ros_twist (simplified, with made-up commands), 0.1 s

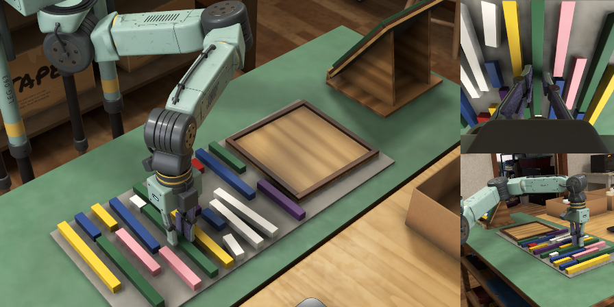R 721 -99 838, 0 0 -100, -1 -100 0, 17. Base. Camera 1419 -580 1769, -57 50 -66, 66 75 0

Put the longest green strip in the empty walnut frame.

twist: {linear: {x: -0.017, y: 0.041, z: 0.096}, angular: {x: 0.00, y: 0.00, z: 0.00}}
gripper: {position: 0.010}
cmd_vel: {linear: {x: 0.000, y: 0.000}, angular: {z: 0.00}}
